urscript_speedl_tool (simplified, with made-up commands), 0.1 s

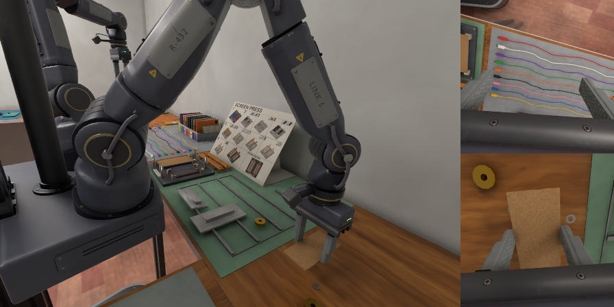R 191 344 370, 0 100 0, -56 0 83, 57. L -494 43 1058, 0 100 0, -70 0 72, 110. Base. Camera 408, 1 35 94, 100 -4 0

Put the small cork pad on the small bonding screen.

right: speedl(in_tool([0.027, 0.256, -0.017, 0.00, 0.00, 0.00]), a=5)
right: rq_move(134)
left: speedl(in_tool([0.002, 0.003, 0.001, 0.00, 0.00, 0.00]), a=5)
left: rq_move(0)
set_base([0.000, 0.000, 0.00])
